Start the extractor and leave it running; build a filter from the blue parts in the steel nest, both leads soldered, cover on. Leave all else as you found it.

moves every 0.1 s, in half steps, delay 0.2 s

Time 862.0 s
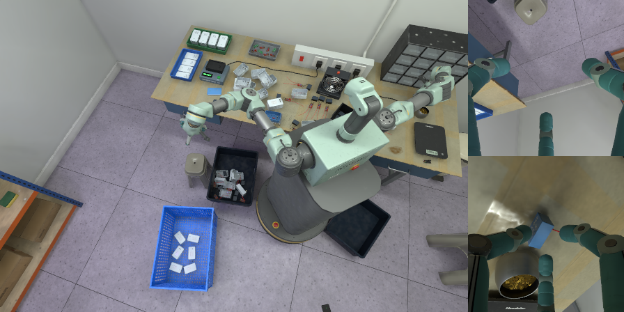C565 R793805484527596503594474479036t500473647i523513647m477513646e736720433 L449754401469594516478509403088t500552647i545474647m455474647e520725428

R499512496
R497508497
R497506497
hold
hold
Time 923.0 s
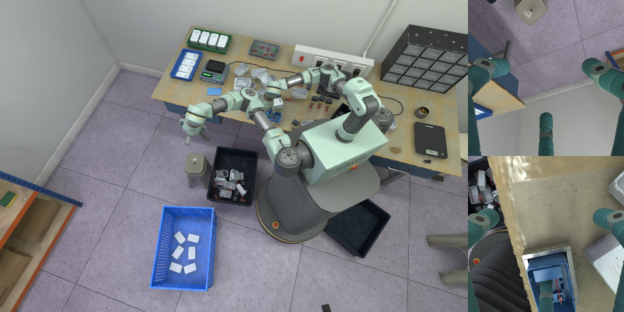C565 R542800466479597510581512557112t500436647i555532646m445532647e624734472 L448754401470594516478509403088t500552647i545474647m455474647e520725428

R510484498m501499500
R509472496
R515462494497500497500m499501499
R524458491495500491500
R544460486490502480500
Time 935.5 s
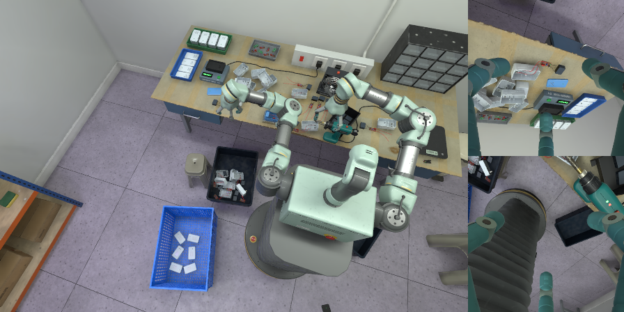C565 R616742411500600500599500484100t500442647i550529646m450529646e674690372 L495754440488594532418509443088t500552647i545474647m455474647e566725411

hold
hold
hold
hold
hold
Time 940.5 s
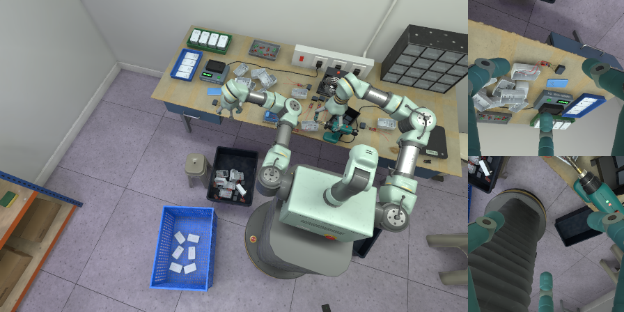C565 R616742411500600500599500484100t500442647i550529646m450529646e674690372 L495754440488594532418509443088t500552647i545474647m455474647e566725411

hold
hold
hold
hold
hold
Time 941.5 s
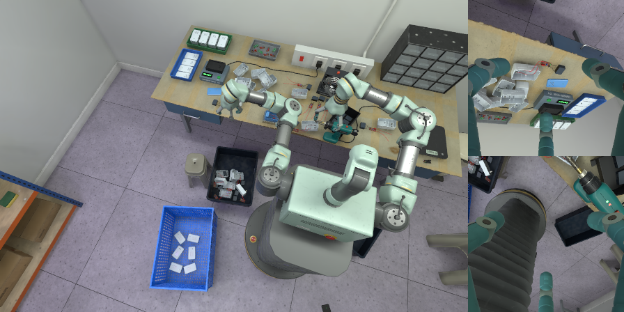C565 R616742411500600500599500484100t500442647i550529646m450529646e674690372 L495754440488594532418509443088t500552647i545474647m455474647e566725411

hold
hold
hold
hold
hold
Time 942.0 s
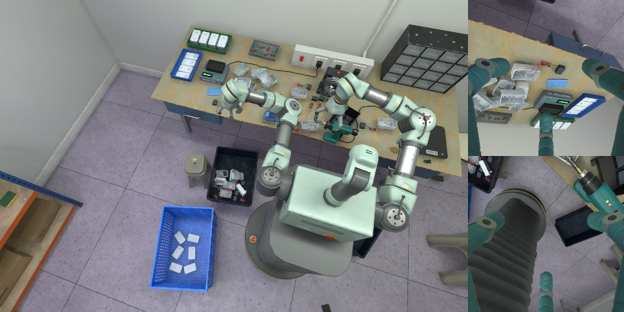C565 R616742411500600500599500484100t500442647i550529646m450529646e674690372 L495754440488594532418509443088t500552647i545474647m455474647e566725411

hold
hold
hold
hold
hold
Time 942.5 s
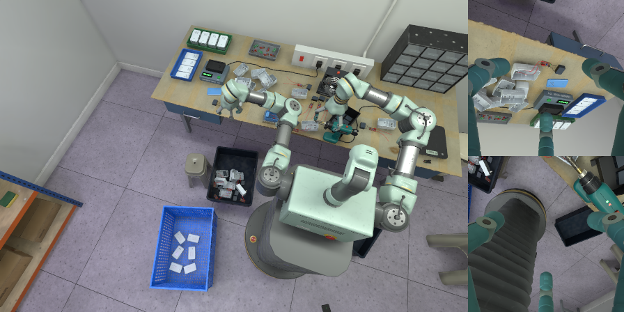C565 R616742411500600500599500484100t500442647i550529646m450529646e674690372 L495754440488594532418509443088t500552647i545474647m455474647e566725411

hold
hold
hold
hold
hold
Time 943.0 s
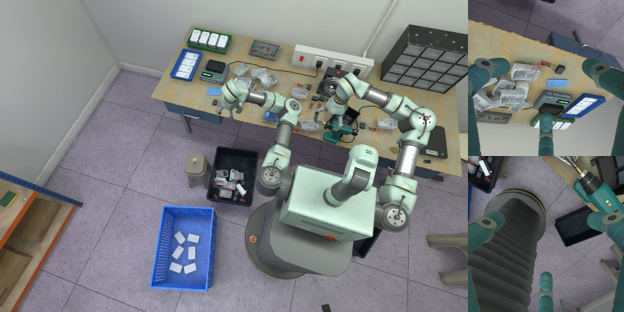C565 R616742411500600500599500484100t500442647i550529646m450529646e674690372 L495754440488594532418509443088t500552647i545474647m455474647e566725411

hold
hold
hold
hold
hold
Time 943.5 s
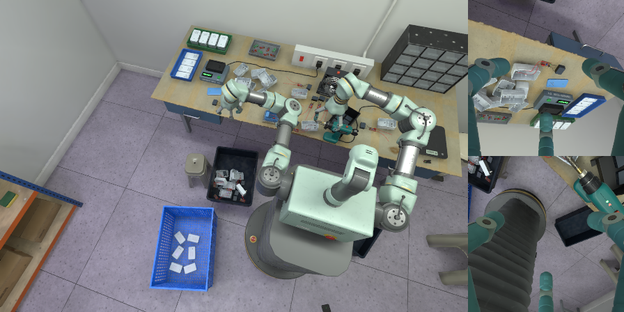C565 R616742411500600500599500484100t500442647i550529646m450529646e674690372 L495754440488594532418509443088t500552647i545474647m455474647e566725411

hold
hold
hold
hold
hold
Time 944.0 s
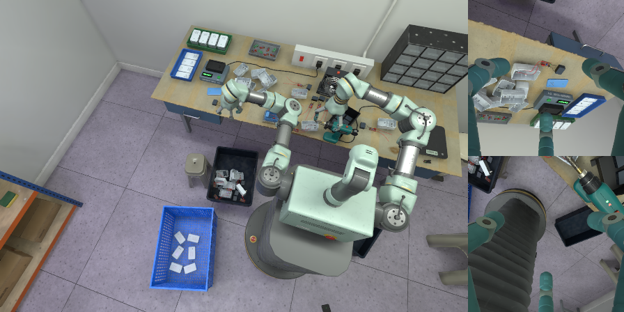C565 R616742411500600500599500484100t500442647i550529646m450529646e674690372 L495754440488594532418509443088t500552647i545474647m455474647e566725411

hold
hold
hold
hold
hold
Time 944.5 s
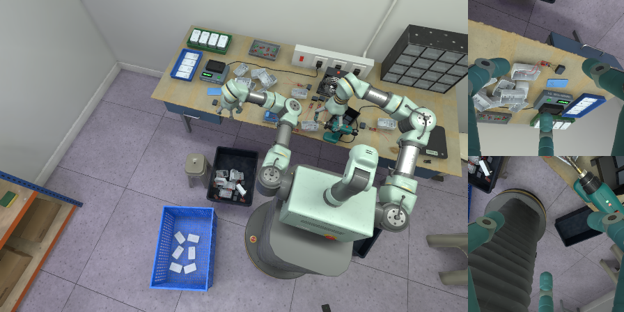C565 R616742411500600500599500484100t500442647i550529646m450529646e674690372 L495754440488594532418509443088t500552647i545474647m455474647e566725411

hold
hold
hold
hold
hold
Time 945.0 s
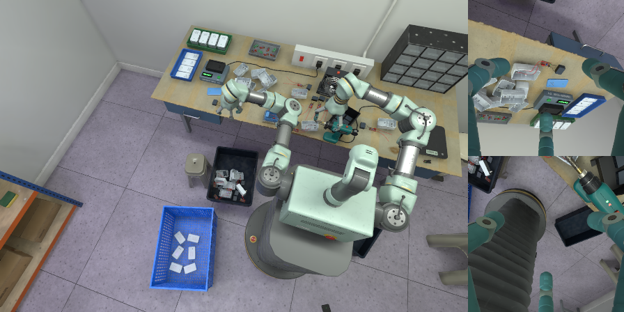C565 R616742411500600500599500484100t500442647i550529646m450529646e674690372 L495754440488594532418509443088t500552647i545474647m455474647e566725411

hold
hold
hold
hold
hold
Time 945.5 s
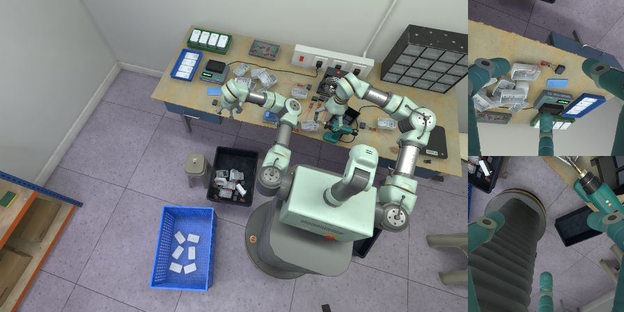C565 R616742411500600500599500484100t500442647i550529646m450529646e674690372 L495754440488594532418509443088t500552647i545474647m455474647e566725411

hold
hold
hold
hold
hold
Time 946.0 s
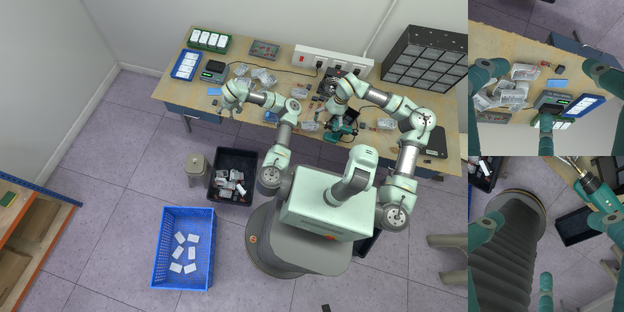C565 R616742411500600500599500484100t500442647i550529646m450529646e674690372 L495754440488594532418509443088t500552647i545474647m455474647e566725411

hold
hold
hold
hold
hold
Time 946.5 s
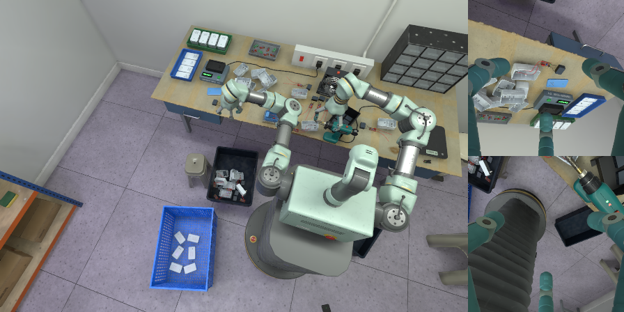C565 R616742411500600500599500484100t500442647i550529646m450529646e674690372 L495754440488594532418509443088t500552647i545474647m455474647e566725411

hold
hold
hold
hold
hold
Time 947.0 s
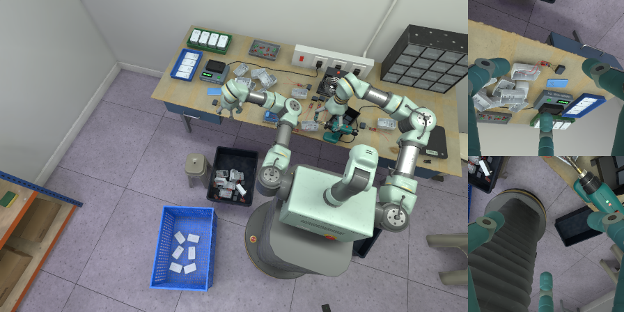C565 R616742411500600500599500484100t500442647i550529646m450529646e674690372 L495754440488594532418509443088t500552647i545474647m455474647e566725411

hold
hold
hold
hold
hold
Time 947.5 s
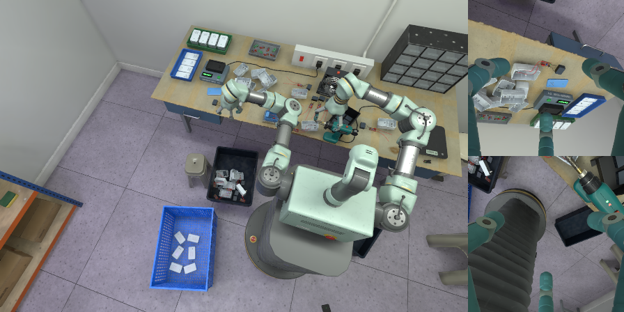C565 R616742411500600500599500484100t500442647i550529646m450529646e674690372 L495754440488594532418509443088t500552647i545474647m455474647e566725411

hold
hold
hold
hold
hold
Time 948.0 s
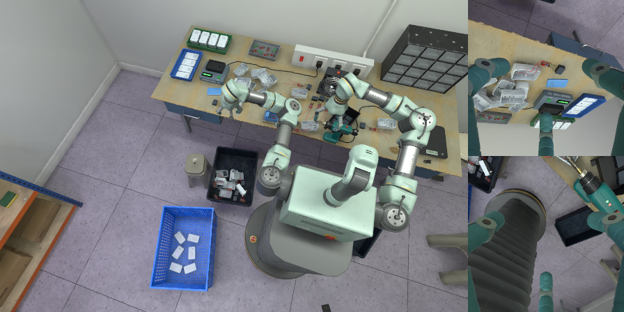C565 R616742411500600500599500484100t500442647i550529646m450529646e674690372 L495754440488594532418509443088t500552647i545474647m455474647e566725411

hold
hold
hold
hold
hold
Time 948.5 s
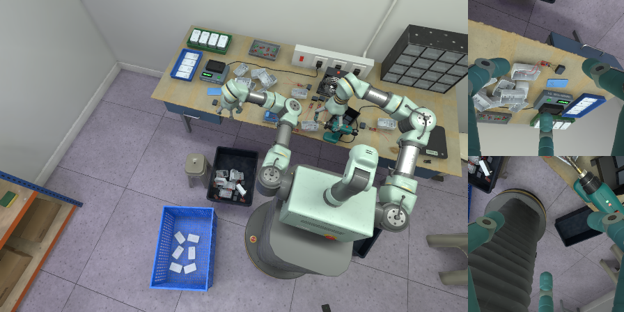C565 R616742411500600500599500484100t500442647i550529646m450529646e674690372 L495754440488594532418509443088t500552647i545474647m455474647e566725411

hold
hold
hold
hold
hold
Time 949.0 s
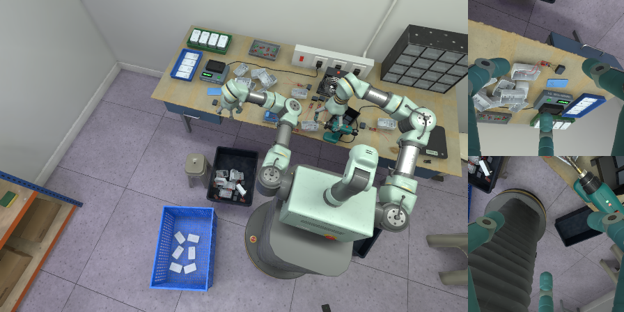C565 R616742411500600500599500484100t500442647i550529646m450529646e674690372 L495754440488594532418509443088t500552647i545474647m455474647e566725411

hold
hold
hold
hold
hold
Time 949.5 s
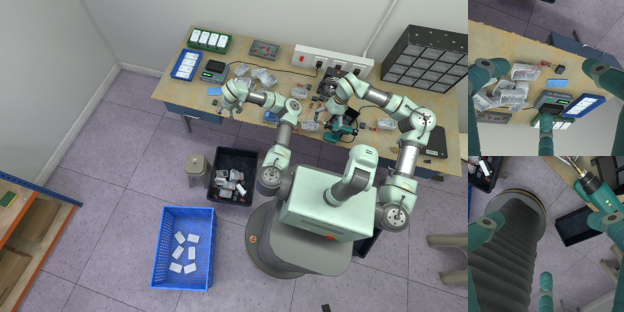C565 R616742411500600500599500484100t500442647i550529646m450529646e674690372 L495754440488594532418509443088t500552647i545474647m455474647e566725411

hold
Re497492499
Re495472493
Re494452485
Re487442483
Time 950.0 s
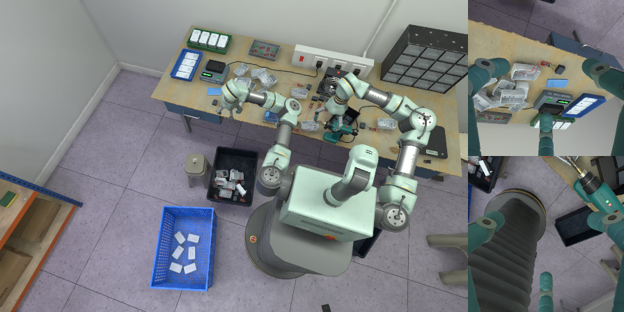C565 R616742411500600500599500484100t500442647i550529646m450529646e674689371 L495754440488594532418509443088t500552647i545474647m455474647e566725411

R500496496e484436480
Re479434478
R501496497501500502500e479438478
R500498500503500507500e496464482
R500500504505500519500e522496490
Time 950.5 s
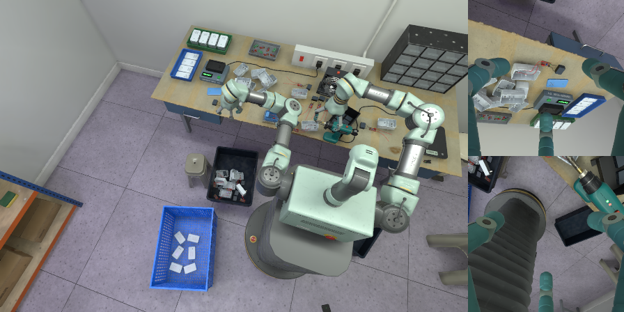C565 R616742411500600500599500484100t500442647i550529646m450529646e671676367 L495754440488594532418509443088t500552647i545474647m455474647e566725411

R495504510509498535500
R491506516512496553500
R486508520516496571500
R484510525518496583500
R484508525523496590500
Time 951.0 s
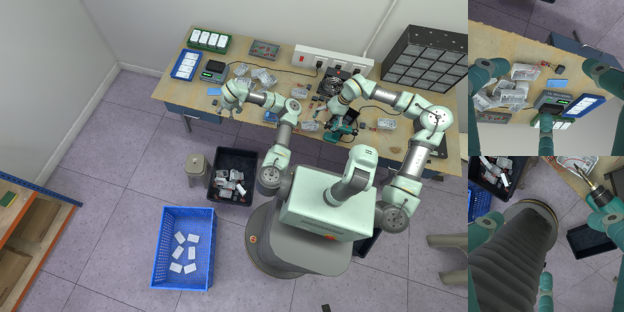C565 R614743413480598504597520486100t500442647i550529646m450529646e677677365 L495754440488594532418509443088t500552647i545474647m455474647e566725411

R483506523526498593500
R484502521529500594500
R487500518529502594500
R490498514531504593500
R492496514532508591500
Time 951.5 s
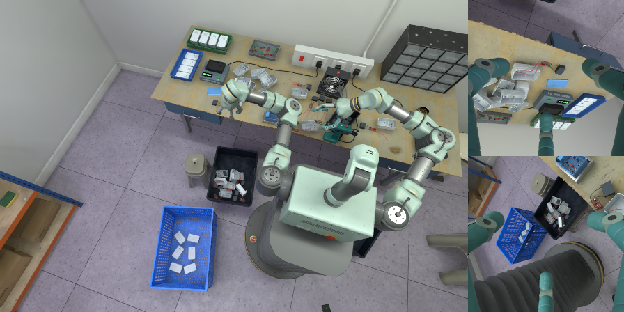C565 R608743419424562518563578497100t500442647i550529646m450529646e702714358 L496754440488594532418509443088t500552647i545474647m455474647e566725411

R497496508535514587500
R503494503536524585500
R513496495536536578500
R521496488536548572500
R531502480530560562500
